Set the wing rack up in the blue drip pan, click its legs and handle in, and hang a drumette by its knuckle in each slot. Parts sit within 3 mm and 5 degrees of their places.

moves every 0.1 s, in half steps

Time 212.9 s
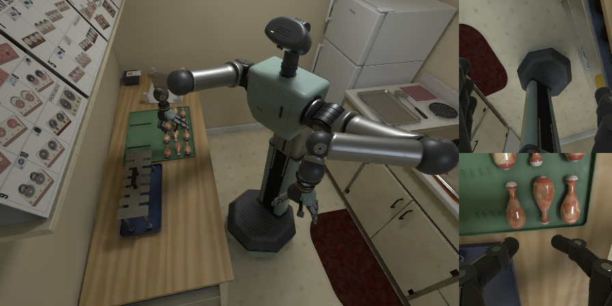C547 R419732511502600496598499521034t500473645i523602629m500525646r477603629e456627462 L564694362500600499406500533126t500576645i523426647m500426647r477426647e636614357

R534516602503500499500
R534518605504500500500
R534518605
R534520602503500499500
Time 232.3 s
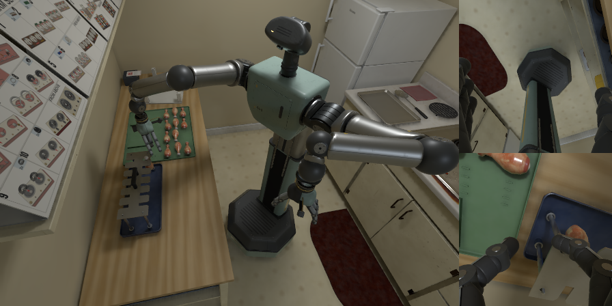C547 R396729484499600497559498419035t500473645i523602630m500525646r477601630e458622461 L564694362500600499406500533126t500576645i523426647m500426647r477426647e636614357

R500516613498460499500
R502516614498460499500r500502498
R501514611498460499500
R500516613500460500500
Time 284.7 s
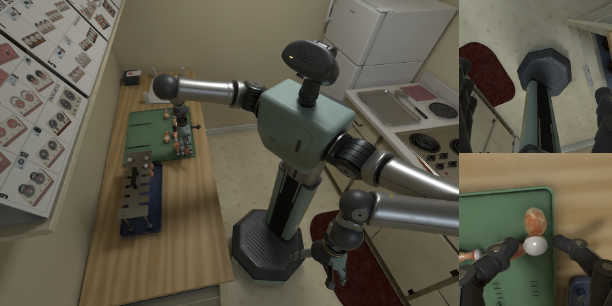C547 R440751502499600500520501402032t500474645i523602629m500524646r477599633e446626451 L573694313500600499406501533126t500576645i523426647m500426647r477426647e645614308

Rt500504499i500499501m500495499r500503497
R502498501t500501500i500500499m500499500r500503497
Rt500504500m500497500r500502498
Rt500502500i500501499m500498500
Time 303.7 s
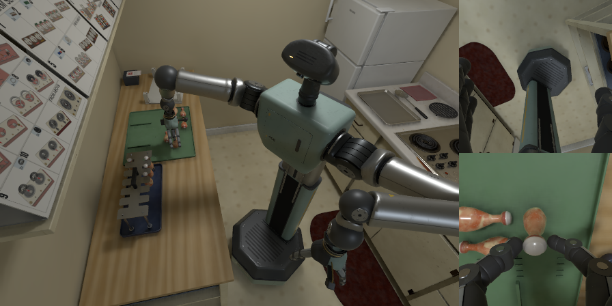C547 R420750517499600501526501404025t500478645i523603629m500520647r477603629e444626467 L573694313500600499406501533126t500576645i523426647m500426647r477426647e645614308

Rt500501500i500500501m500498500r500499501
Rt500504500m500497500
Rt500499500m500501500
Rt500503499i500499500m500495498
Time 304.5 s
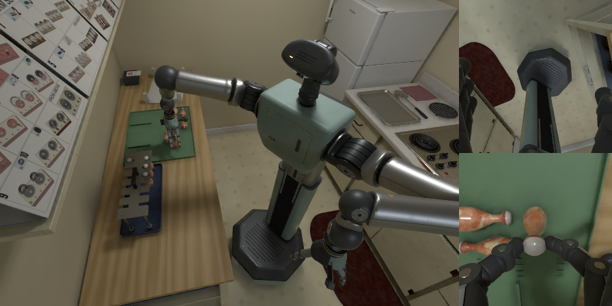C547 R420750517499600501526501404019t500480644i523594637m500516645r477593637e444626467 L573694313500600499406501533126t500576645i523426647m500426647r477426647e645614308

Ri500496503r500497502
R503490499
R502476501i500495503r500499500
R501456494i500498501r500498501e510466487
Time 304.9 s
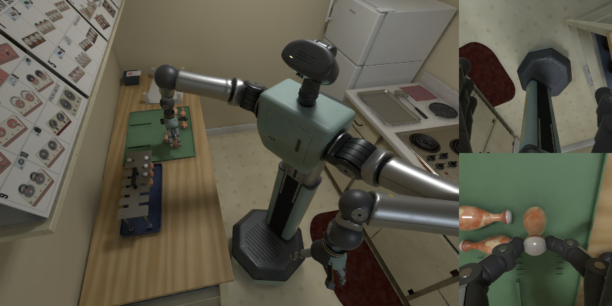C547 R420748517498600501526501404019t500480644i523589640m500517646r477589640e444625467 L573694313500600499406501533126t500576645i523426647m500426647r477426647e645614308

R503438483501500498500m500489496r500496502e516450477
R506442457501502498500i500498501r500495503e519452455
R509466424i500496502r500495503
R511486405500502500500r500495502
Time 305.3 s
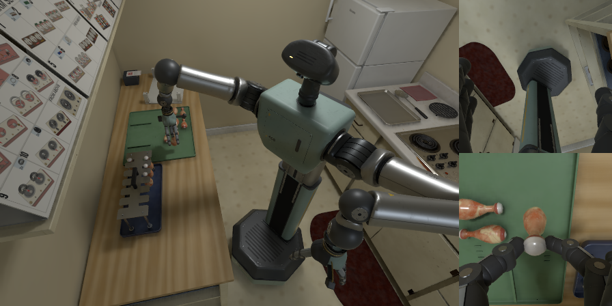C547 R421738508499600501525501403019t500480644i523586641m500516646r477584642e448615457 L573694314500600499405501533126t500576645i523426647m500426647r477426647e645614308

R509494399500502500500i500496502
R509494399499504497500i500496502r500498501
R508494401i500496502r500497501
R510494402498502499500
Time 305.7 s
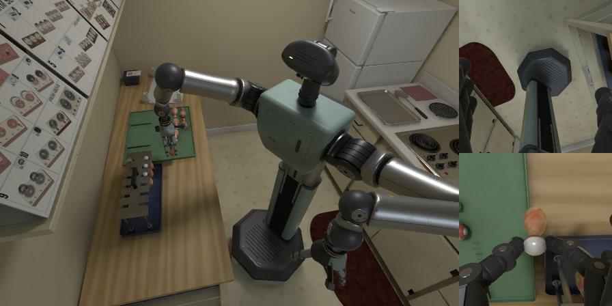C547 R422737485500600501523501403019t500480644i523581644m500516646r477581644e453611442 L573694313500600499406501533126t500576645i523426647m500426647r477426647e645614308

R509494399500502500500
R509494399500504500500i500498501
R508494401
R507494403498502499500e539508428
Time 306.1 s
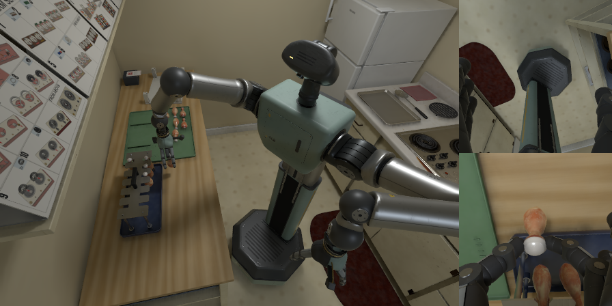C547 R423736463499600501521501402019t500480644i523579645m500516646r477578645e461608428 L573694313500600499406501533126t500576645i523426647m500426647r477426647e645614308

R506494405498504499500e547528410
R507494403e553536408
R508494401500502500500e552522429
R509494404500502500500
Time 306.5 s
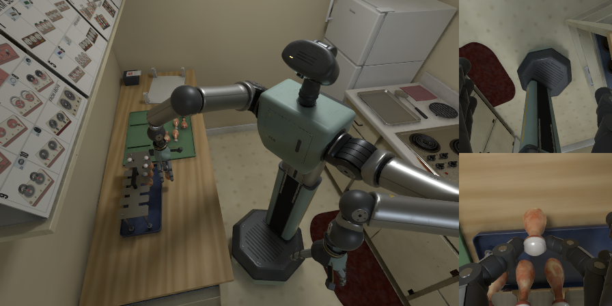C547 R425735440499600500519501402019t500480644i523579645m500516646r477578645e472613410 L573694313500600499406501533126t500576645i523426647m500426647r477426647e645614308

R509496408498504499500
R504496424
R502496448
R502496473
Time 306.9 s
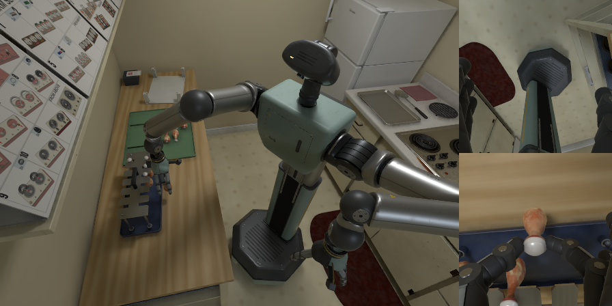C547 R426734423500600500517500401019t500480644i523579645m500516646r477578645e479612404 L573694313500600499406501533126t500576645i523426647m500426647r477426647e645614308

R501498491
hold
hold
hold
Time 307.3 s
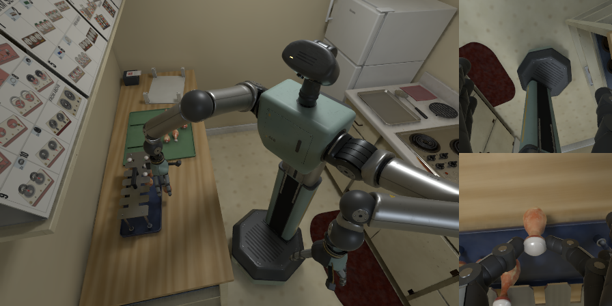C547 R426734422500600500517500402019t500480644i523579645m500516646r477578645e480612404 L573694313500600499406501533126t500576645i523426647m500426647r477426647e645614308

hold
hold
R500500504
hold
hold
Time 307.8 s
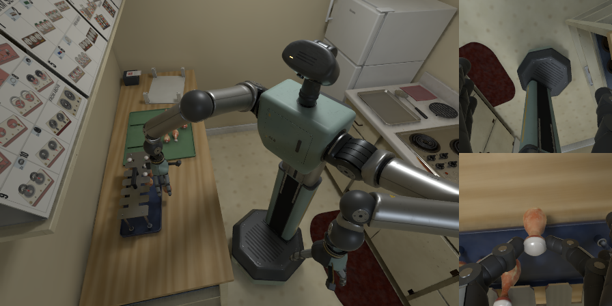C547 R426734422500600500517500402019t500480644i523579645m500516646r477578645e479612404 L573694313500600499406500533126t500576645i523426647m500426647r477426647e645614308

hold
R486498501
R470496496
R455494495502500501500
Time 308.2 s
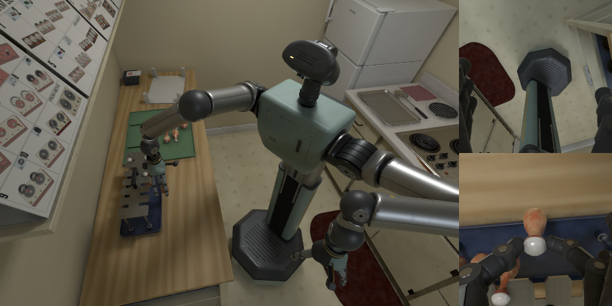C547 R422733421500600500517500402019t500480644i523579645m500516646r477578645e478613405 L573694313500600499406500533126t500576645i523426647m500426647r477426647e645614308

R441492494501500503500
R437492494e471524514
R441494494499498502500e471532511
R450496494e475534507
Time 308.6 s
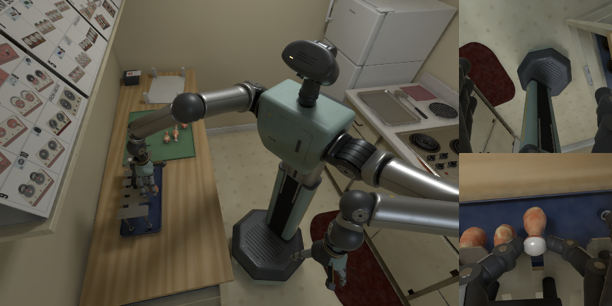C547 R409732419499600500518500402019t500480644i523579645m500516646r477578645e472617408 L573694313500600499406501533126t500576645i523426647m500426647r477426647e645614308

R461498496499500502500e480528507
R471502497e482524508
R479504500e483518509
R490502501
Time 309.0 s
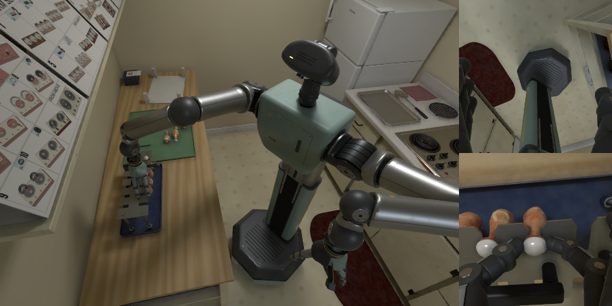C547 R403733418498600500518500402019t500480644i523579645m500517646r477578645e468622409 L573694313500600499406500533126t500576645i523426647m500426647r477426647e645614308

hold
hold
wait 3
R502498501
hold
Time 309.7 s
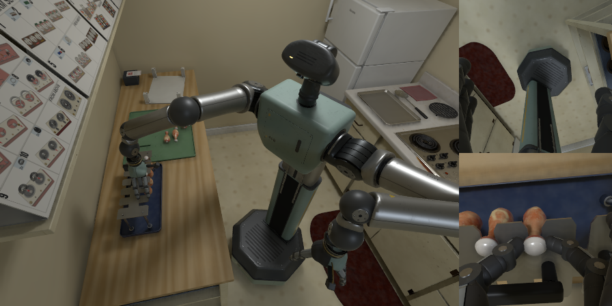C547 R403733418498600500518500402019t500480644i523579645m500517646r477578645e468622410 L573694313500600499406501533126t500576645i523426647m500426647r477426647e645614308

hold
hold
R501500503t500504499m500495499
Rt500501500m500499500
Rt500499500m500501500
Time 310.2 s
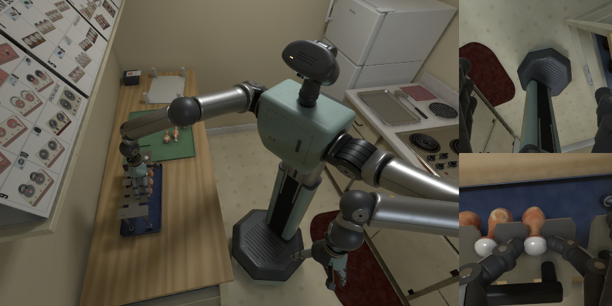C547 R403733418498600500518500402020t500480645i523579645m500518646r477578645e468622409 L573694313500600499406501533126t500576645i523426647m500426647r477426647e645614308

hold
Rt500498500m500500499
Rt500498500m500500499
Rt500494500i500502499m500504500r500502499
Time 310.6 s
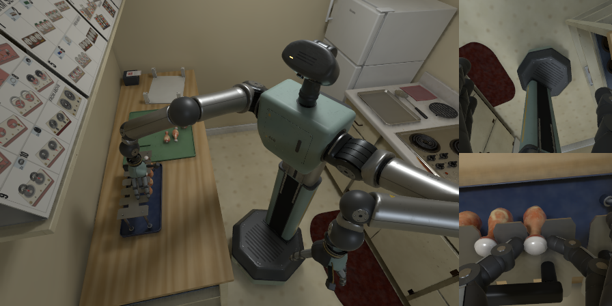C547 R403733418498600500518500402023t500479644i523579645m500519646r477578645e468622409 L573694313500600499406501533126t500576645i523426647m500426647r477426647e645614308

Rt500493500i500512493m500506500r500512494
Rt500492500i500514492r500517491
Ri500514492
R501494503t500495501i500513491m500501501r500512491
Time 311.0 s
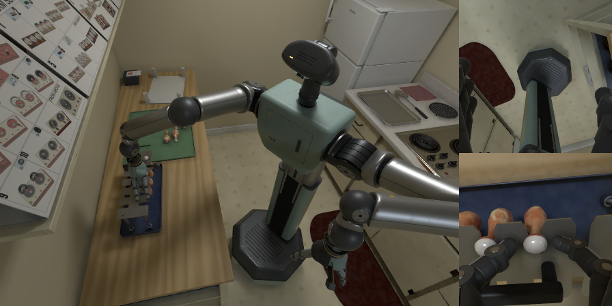C547 R403733418498600500518500402036t500471644i523594637m500525646r477595636e468622409 L573694313500600499406501533126t500576645i523426647m500426647r477426647e645614308

R501482503i500510492
R502466501t500501500r500507494
R502450501t500503500r500506495
R501446503i500502498
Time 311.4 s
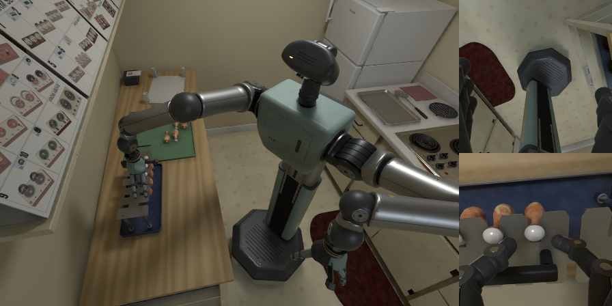C547 R403725418498600500518500402036t500471645i523601630m500525647r477601631e470618410 L573694313500600499406501533126t500576645i523426647m500426647r477426647e645614308

R501458503t500503500
R501476503
Rr500501499
hold
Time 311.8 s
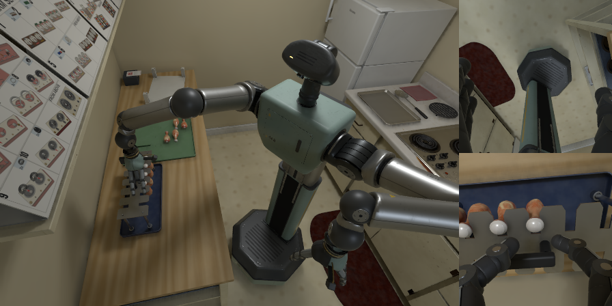C547 R403720418498600500518500402034t500473645i523602629m500525647r477602630e471614410 L573694313500600499406500533126t500576645i523426647m500426647r477426647e645614308

hold
hold
B499499500
B496494500
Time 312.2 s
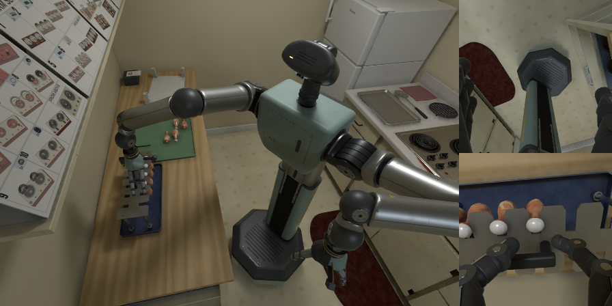C547 R403720418498600500518501402034t500473645i523602629m500525647r477601630e471614410 L573694313500600499406500533126t500576645i523426647m500426647r477426647e645614309

B492486500
B488479500
B483472500
B479466500
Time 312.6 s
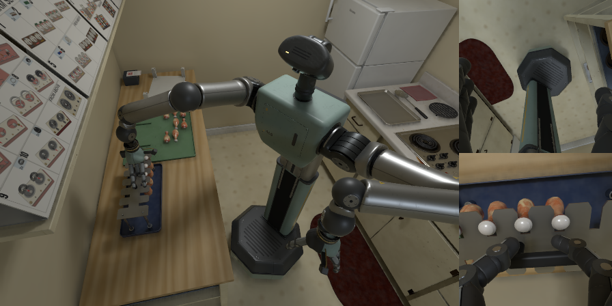C547 R400720430498600500518501402034t500473645i523602629m500525647r477601630e469614420 L571694325500600499406500533126t500576645i523426647m500426647r477426647e643613318

B476460500
B473455500
B470450500
B469447500
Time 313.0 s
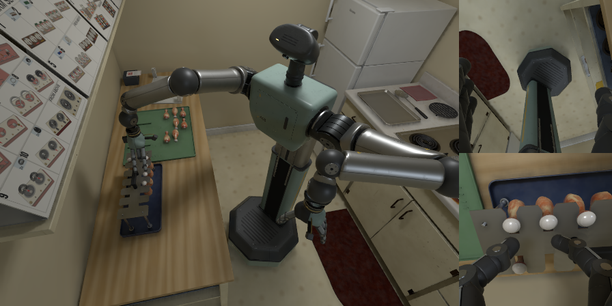C547 R396720453498600500518501402034t500473645i523602629m500525647r477601630e465614442 L566694348500600499406500533126t500576645i523426647m500426647r477426647e639614340

B466444500
B465442500
B464440500
B464439500
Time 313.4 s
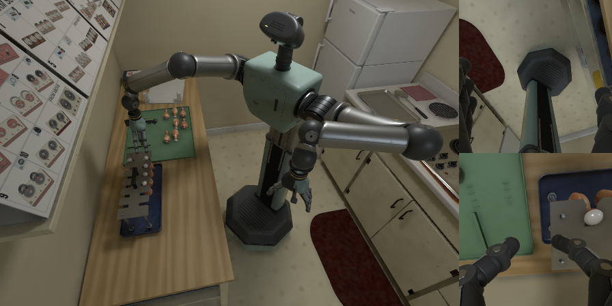C547 R390720482498600500518500402034t500473645i523602629m500525647r477601630e459614470 L560694377500600499406500533126t500576645i523426647m500426647r477426647e633614369

B463439500
B464440500
B466442500
B467445500
